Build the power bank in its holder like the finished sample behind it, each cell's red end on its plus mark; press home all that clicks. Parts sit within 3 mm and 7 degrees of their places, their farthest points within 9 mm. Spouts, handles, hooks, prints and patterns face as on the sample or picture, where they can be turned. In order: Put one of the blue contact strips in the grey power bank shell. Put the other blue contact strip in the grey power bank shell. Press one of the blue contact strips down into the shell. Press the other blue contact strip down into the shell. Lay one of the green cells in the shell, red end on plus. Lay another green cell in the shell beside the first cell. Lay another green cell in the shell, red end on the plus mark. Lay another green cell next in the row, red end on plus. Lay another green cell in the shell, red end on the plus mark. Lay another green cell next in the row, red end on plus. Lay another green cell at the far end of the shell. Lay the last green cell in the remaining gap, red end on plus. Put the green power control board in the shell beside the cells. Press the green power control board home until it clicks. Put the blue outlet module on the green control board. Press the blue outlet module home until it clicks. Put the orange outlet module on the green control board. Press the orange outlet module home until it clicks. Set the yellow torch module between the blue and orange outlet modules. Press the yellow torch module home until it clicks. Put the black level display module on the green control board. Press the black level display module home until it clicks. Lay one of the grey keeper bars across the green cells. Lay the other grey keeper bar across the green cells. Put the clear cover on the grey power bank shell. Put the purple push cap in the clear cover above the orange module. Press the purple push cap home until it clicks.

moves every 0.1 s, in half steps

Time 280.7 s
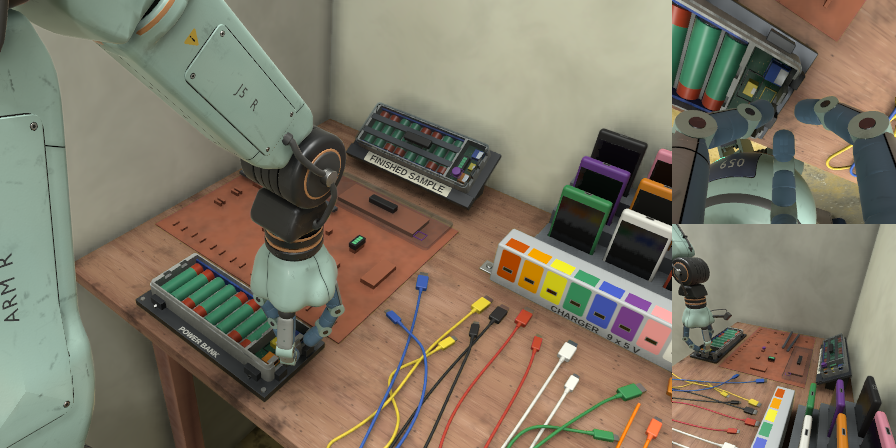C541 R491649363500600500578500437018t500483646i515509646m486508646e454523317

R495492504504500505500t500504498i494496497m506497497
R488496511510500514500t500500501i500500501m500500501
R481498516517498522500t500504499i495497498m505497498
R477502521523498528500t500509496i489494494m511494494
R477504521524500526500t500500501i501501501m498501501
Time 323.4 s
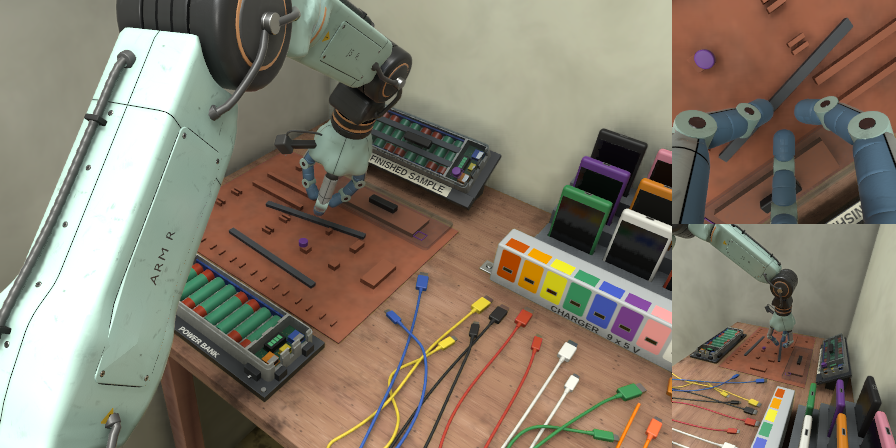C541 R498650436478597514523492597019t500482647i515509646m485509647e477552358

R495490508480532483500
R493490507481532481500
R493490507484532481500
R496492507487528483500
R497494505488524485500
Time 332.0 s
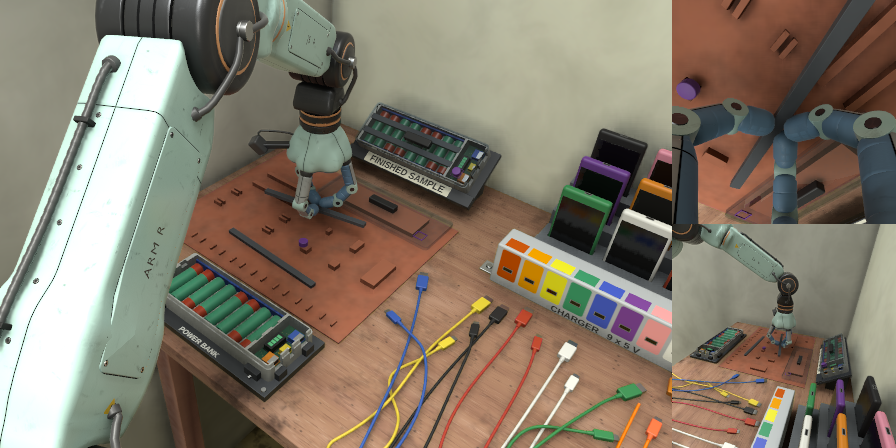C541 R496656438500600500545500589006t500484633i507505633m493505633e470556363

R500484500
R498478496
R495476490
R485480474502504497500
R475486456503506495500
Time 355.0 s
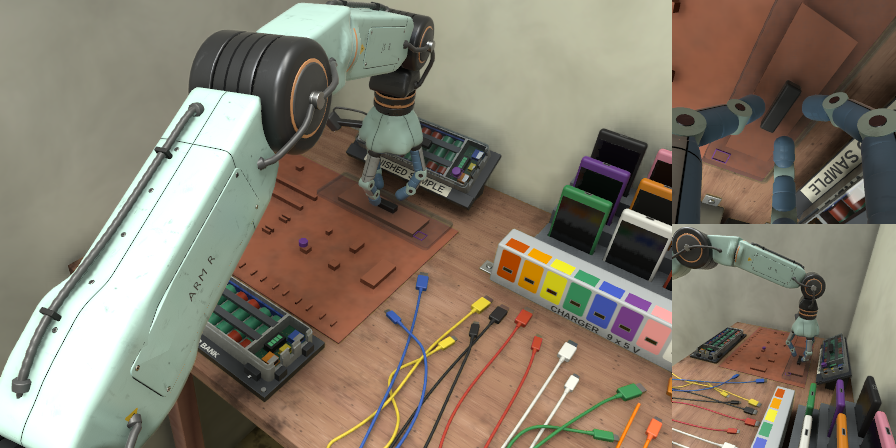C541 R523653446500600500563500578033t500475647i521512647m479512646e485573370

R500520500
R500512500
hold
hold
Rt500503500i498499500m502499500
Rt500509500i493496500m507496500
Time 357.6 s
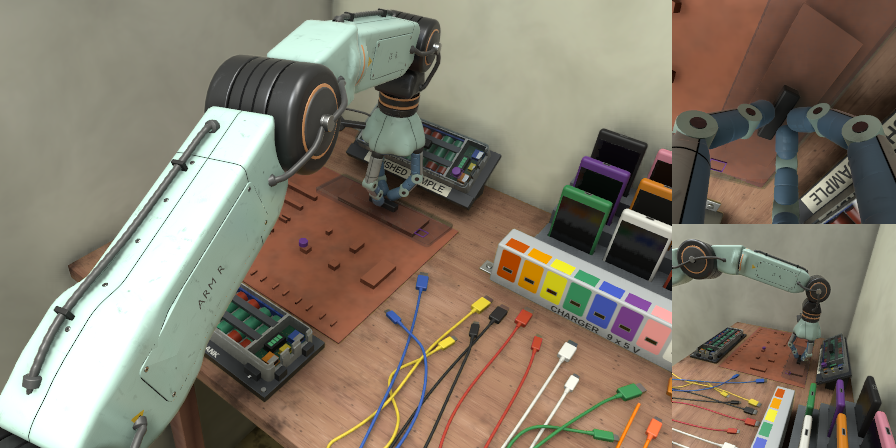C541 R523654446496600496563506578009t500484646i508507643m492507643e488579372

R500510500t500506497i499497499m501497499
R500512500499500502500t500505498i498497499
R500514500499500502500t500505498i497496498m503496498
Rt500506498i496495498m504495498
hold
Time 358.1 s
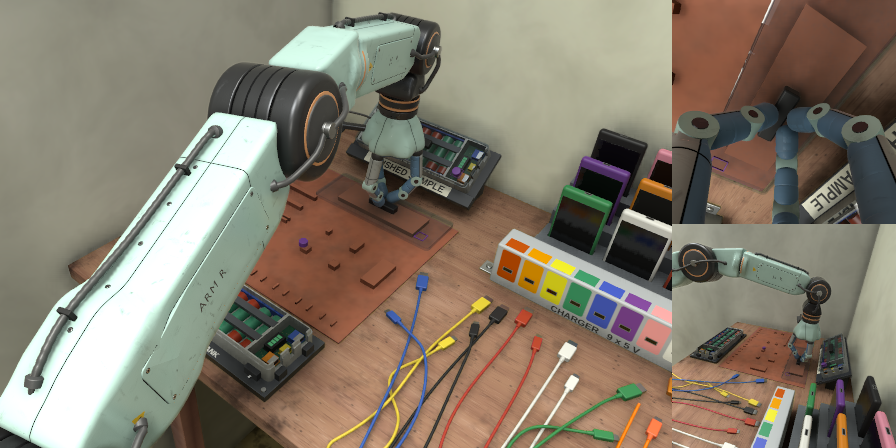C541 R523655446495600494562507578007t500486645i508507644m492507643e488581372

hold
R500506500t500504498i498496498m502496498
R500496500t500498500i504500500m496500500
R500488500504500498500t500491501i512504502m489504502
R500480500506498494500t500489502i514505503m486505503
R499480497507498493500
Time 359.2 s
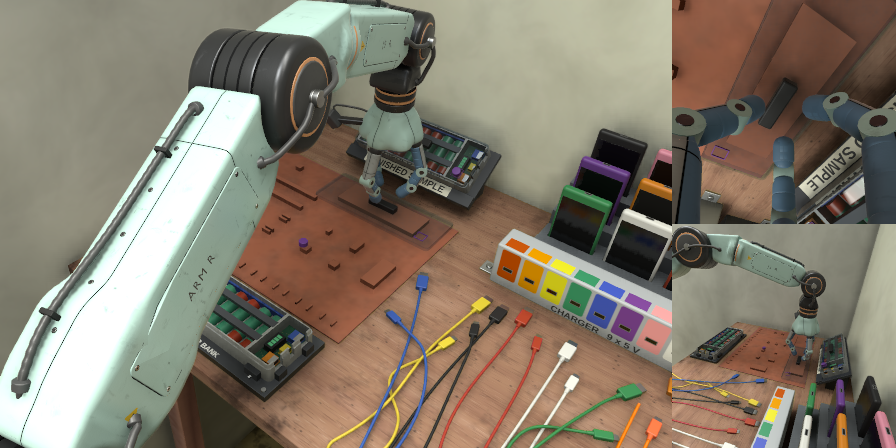C541 R523651446500600500561500579033t500475647i521512646m478512646e485572369

Rt500492503i507504503m493504503
Rt500477504i523513505m477514505
Rt500459504i539522503m461523503
Rt500456498i541524497m459524497
Rt500467496i529517495
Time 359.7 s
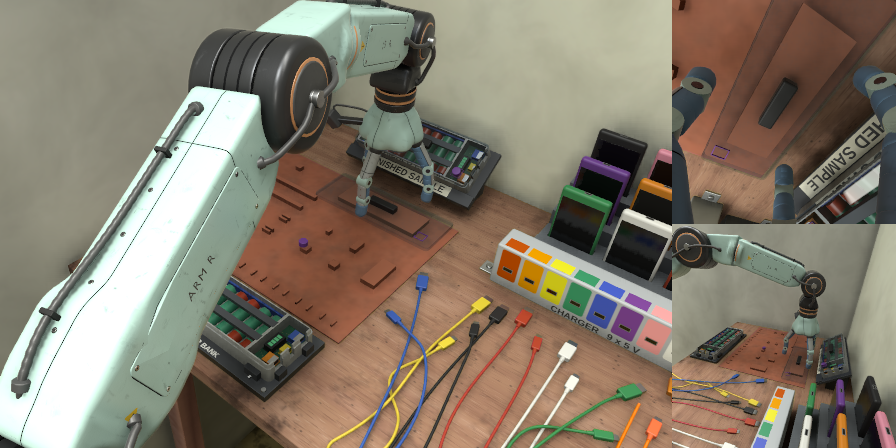C541 R523651446500600500561500579126t500430650i562536650m438536650e485572369

Rt500483495
Rt500492498
Rt500497499m498501499
hold
Rt500506500i495497500m505497500
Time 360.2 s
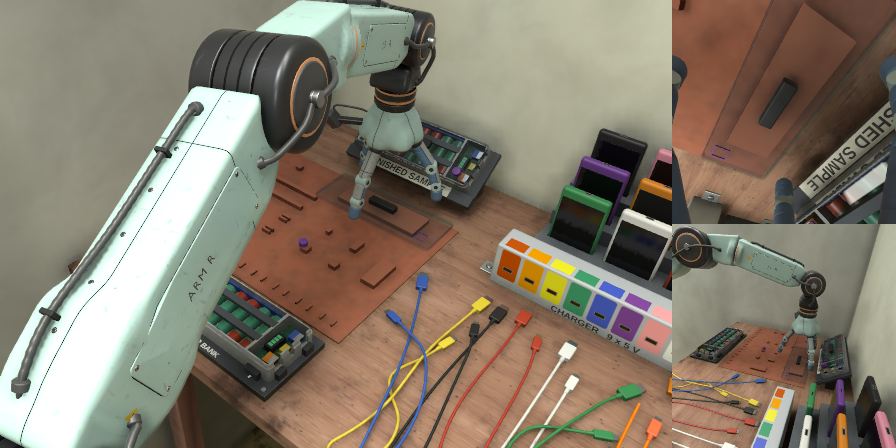C541 R523651446500600500561500579142t500418647i571541647m430541647e485572369

Rt500513500i490494500m511494500
Rm510494500
Rt500509500i492495499m509495500
Rt500506500i492495499m510494500
Rt500505500i491495500m510494500
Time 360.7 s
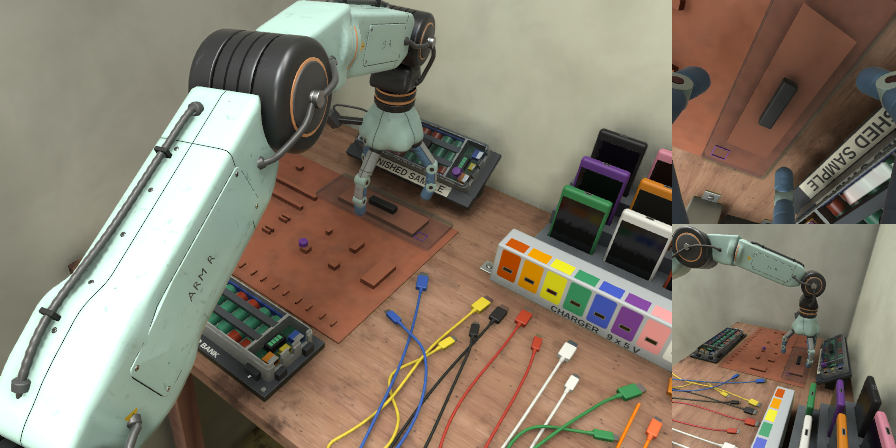C541 R523651446500600500561500579112t500434647i556532647m446531647e485572369

Rt500505500i490495500m510494500
Rt500507500i490494500m510494500
Rt500508500i490494500m510494500
Rt500508500i490494500m510494498
Rt500508499i490494496m510494493
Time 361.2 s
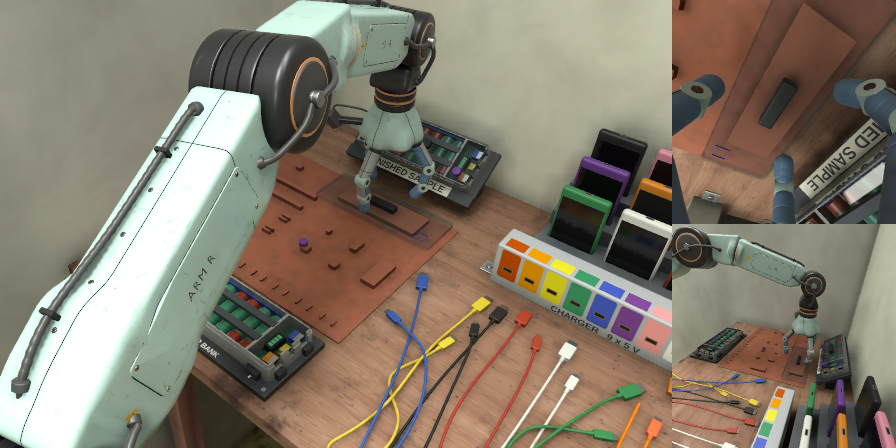C541 R523651446500600500561500579082t500445647i541524647m461522646e485572369

Rt500508499i490494492m510494489
Rt500509499i489494487m511494488
Rt500512495i490494489m510494492
Rt500512492i490495493m508495496
Rt500512490i497498498m503498499
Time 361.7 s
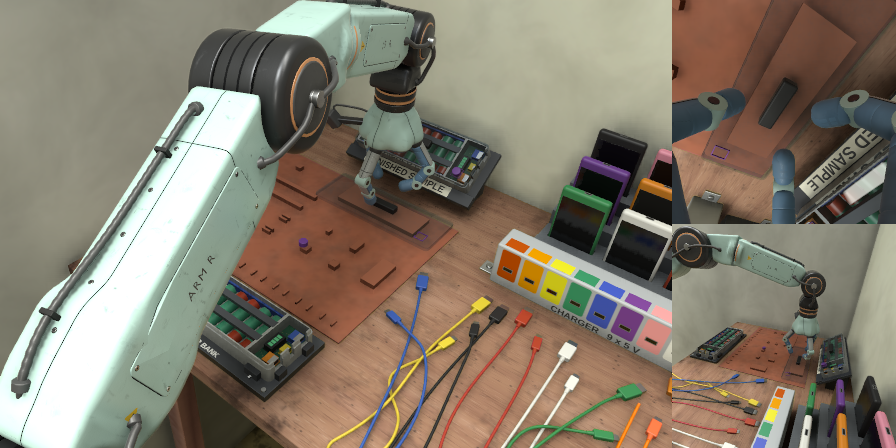C541 R523651446500600500561500579049t500460642i526515633m476514633e485572369

Rt500512491i495497500m503498500
Rt500510494i497498500m502499500
Rt500507497
Rt500501501i498499499m502499499
Rt500498501i492496496m508496496
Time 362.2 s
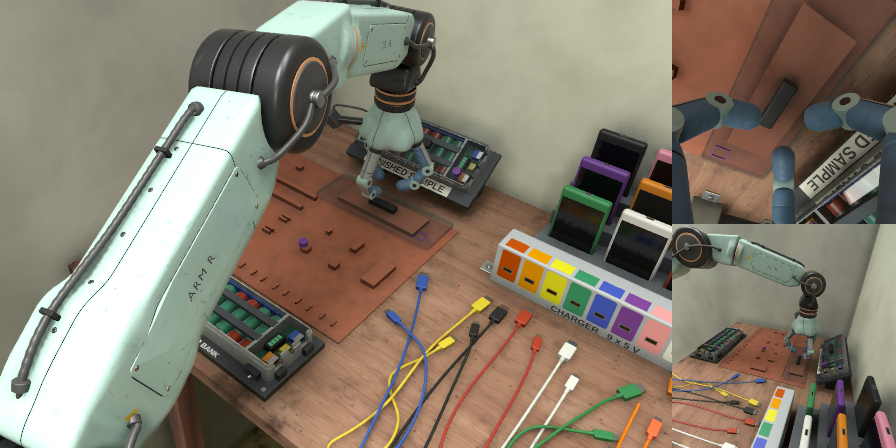C541 R523651446500600500561500579034t500473634i521512632m479512632e485572369

Rt500500499i499500500m500501500
Rt500503499i502501501m498501501
Ri504502502
Ri502501501
hold
hold
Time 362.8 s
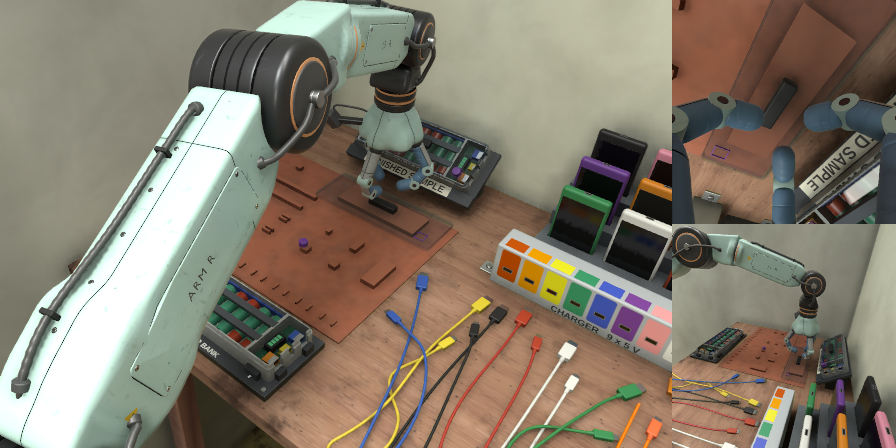C541 R523651446500600500561500579033t500475633i521512633m479512632e485572369

R501510498
R501522498
R500532500
R500534500
R500528500
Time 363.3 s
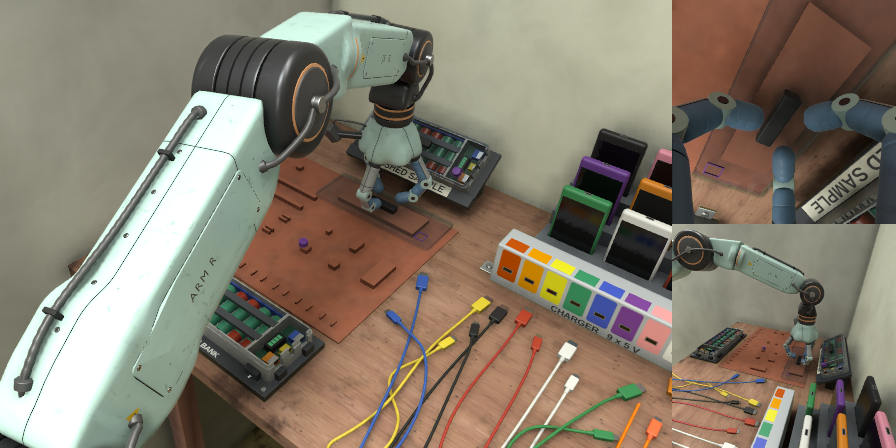C541 R523658446500600500561500579033t500475633i521512633m479512632e486574370

R500520500
R500512500
hold
hold
Rt500505500i496497500m504498500
hold
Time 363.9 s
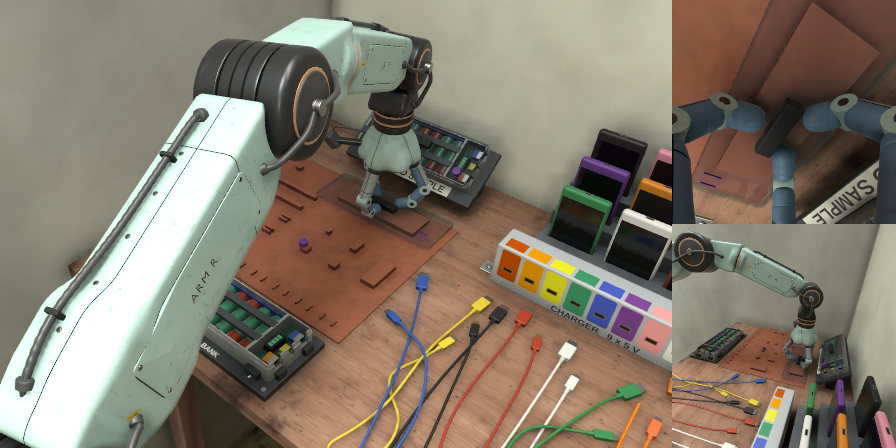C541 R523660446500600500561500579029t500478633i519511633m480511633e486575370

Rt500505500i496497500m504498500
Rt500504500i495498500m504498500
Rt500503500i495498500m504498500
Rt500498500i499500500m504497500
R500500500t500500499i498499499m501499499
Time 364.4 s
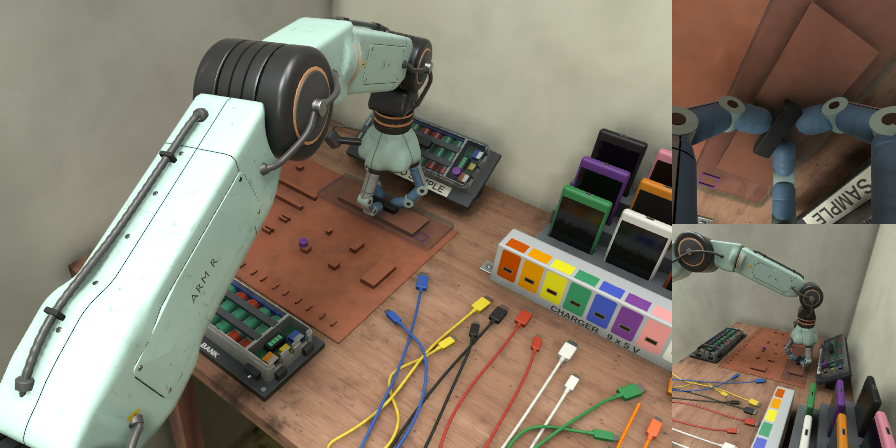C541 R523660446500600500561500579021t500480633i516509633m485509633e486575370

Rt500503498i496497497m503498497
R500498500t500505498i495497497m503498497
R500492500
R500484500m503498498
R500482500i497497498
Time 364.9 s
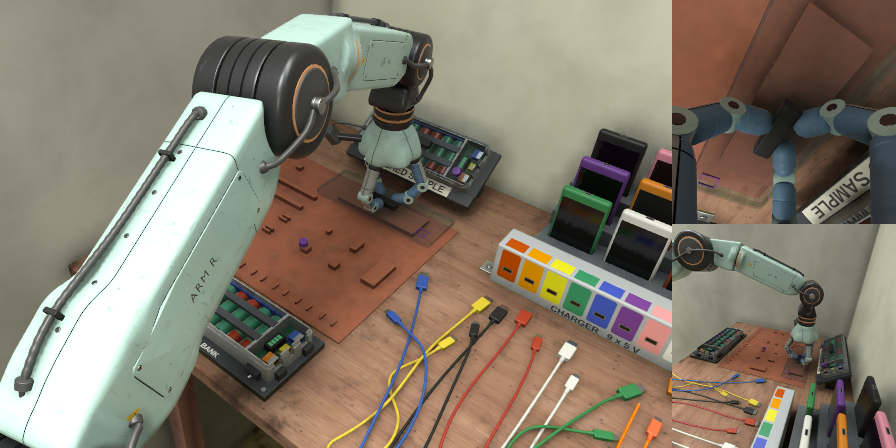C541 R523658446500600500561500579018t500482633i514509632m486509632e486574370

R500482500
Rm503497498
R500496500
hold
hold
R500492500
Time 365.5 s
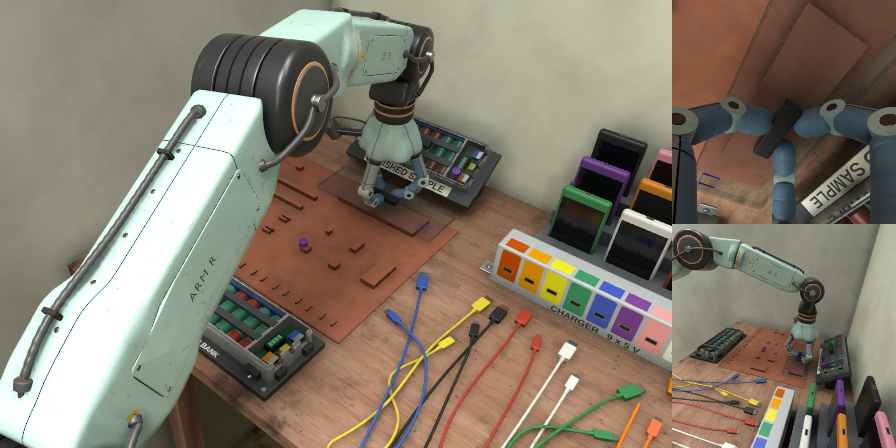C541 R523656446500600500561500579018t500482633i514509632m486509632e486573370

R498484499
R496476495
R490470489
R476472471
R458482450
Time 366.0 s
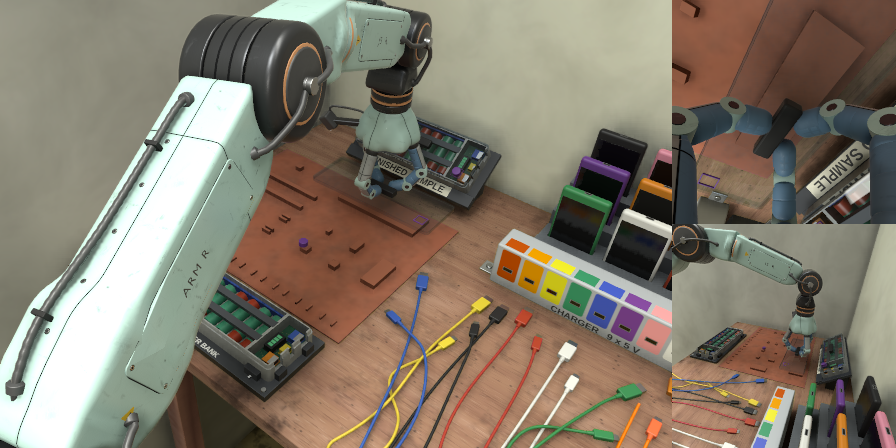C541 R520650443500600500561500579018t500482633i514509632m486509632e483566367

R443490436497502501500
R437498430
R435502427
R434502424499500502500
R434502424
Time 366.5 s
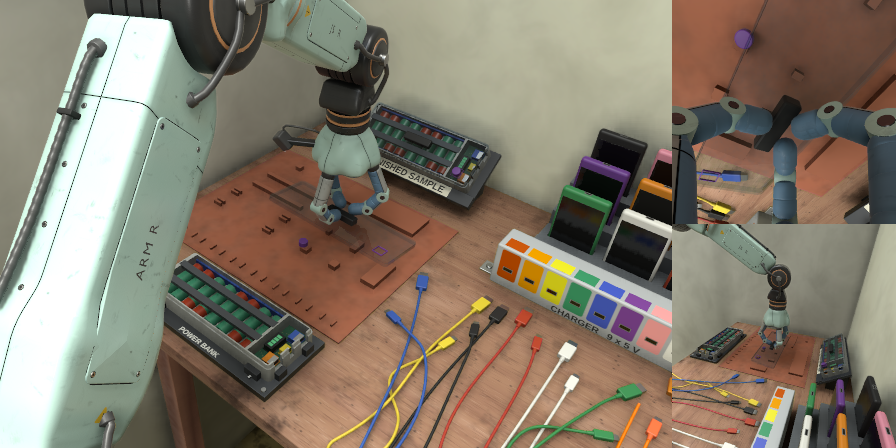C541 R504649423500600500562500578015t500482633i511508631m488508631e471546354

R437502428
R437502428496500502500
R435500427
R433502426
R437502428
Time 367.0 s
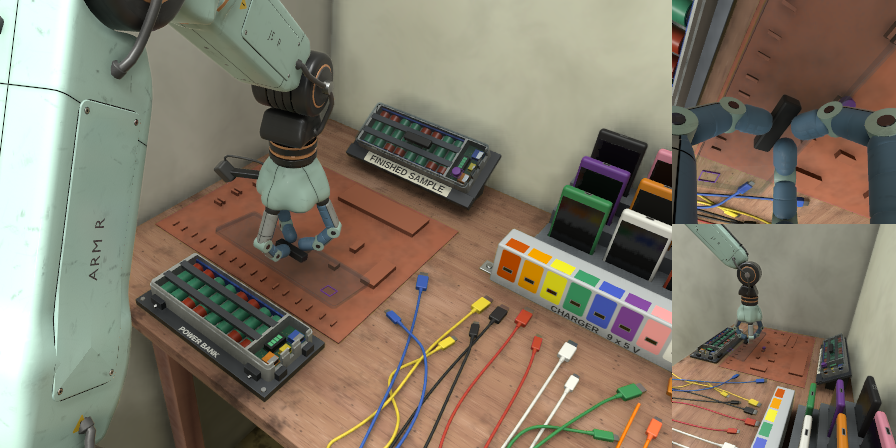C541 R486650403499600499562502578015t500482633i511508631m488508631e462533340

R437502430498500503500
R441500433
R449500442
R459500453
R470502465
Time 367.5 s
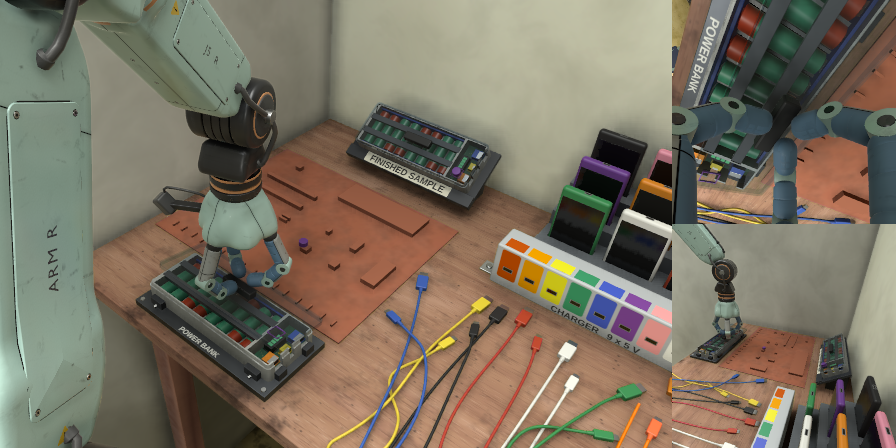C541 R472650386498600498562503578015t500482633i511508631m488509631e455527328

R479502477
R490500489
Rt500504498i498497499m502497499
hold
hold
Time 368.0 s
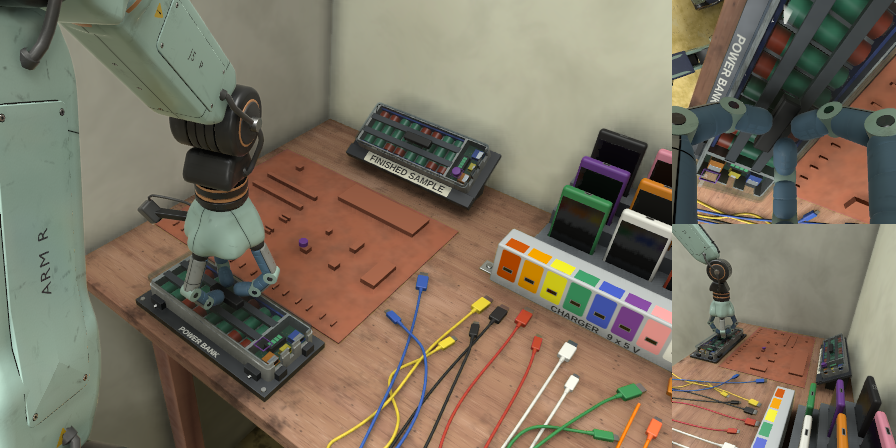C541 R469650383498600498562503578015t500482633i511508631m488508631e454526325

R498502499
R498504499
R500504500t500505497i498497498m503497498
R500504500503500499500
R500504500
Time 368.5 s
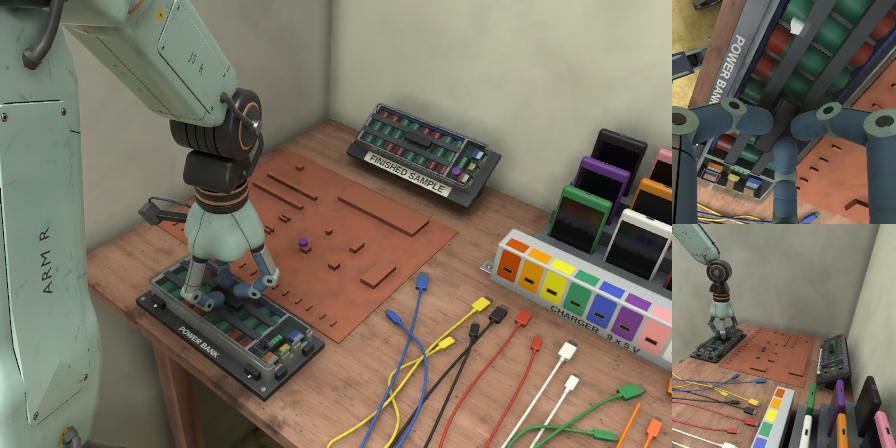C541 R469651383498600499562502578014t500482633i511508631m488508631e454526326

hold
R500502500
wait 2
R500510500
R500518500
R500524500i499496500m500496500
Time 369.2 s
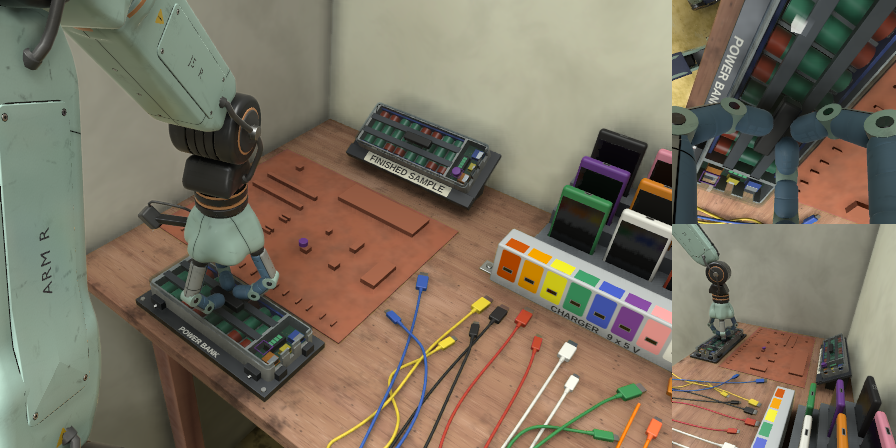C541 R469652383498600499562502578013t500483631i510509630m490509630e454526326

R500526500
R500522500i499496500m500497500
R500520500500500500500
hold
hold
R500524500
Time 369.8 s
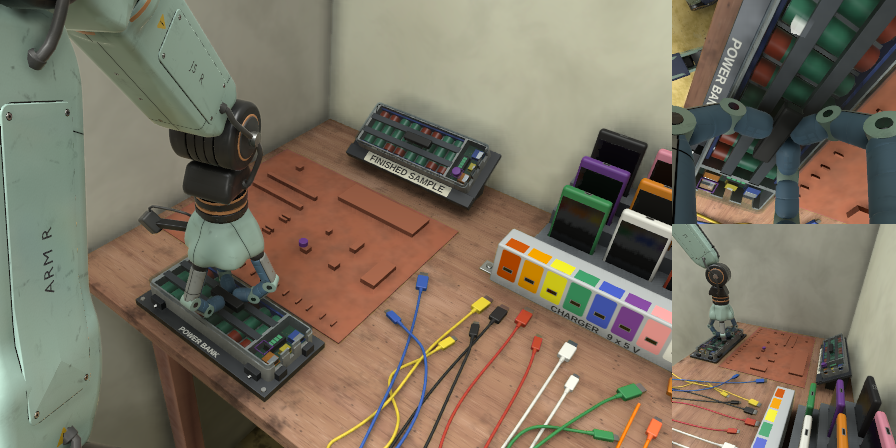C541 R469654383498600500562502578012t500483629i509509629m490509629e454526327

R500528500
R500528500
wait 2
R500520500500500500500t500502501i500498501m500498501
R502514501t500500501i499500500m501500500
R502508501t500498500i502501500m498501500
R500502500t500496500i503502500m497502500
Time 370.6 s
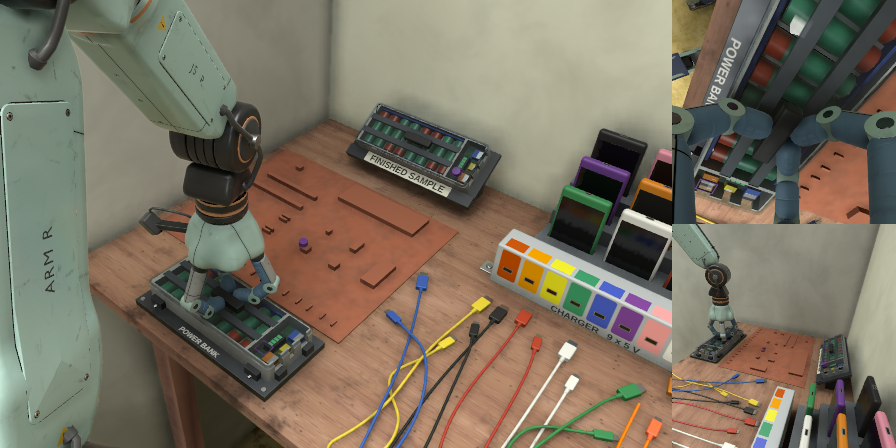C541 R469654383498600500562501578013t500482628i508509628m491509628e454527327

R500496500
R500486500t500498501
R501468503t500500502i506502502m495501502
R502454504t500499503i507501503m494501503
R506456506499502497500i507500503m494501503
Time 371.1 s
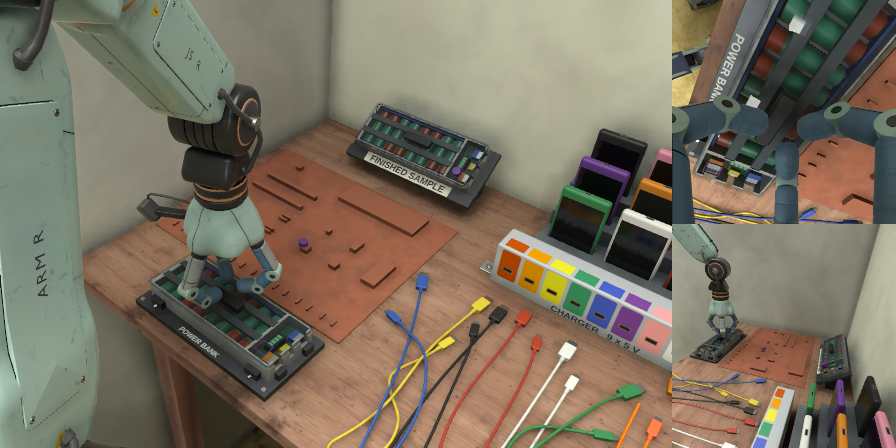C541 R469648383498600500562501578023t500479631i515512630m485511630e453525323

R508466510m496500502
R506482509499500497500t500499501
hold
Ri501500501m499500501
hold
R500500500
Rt500493506i507504506m494504506
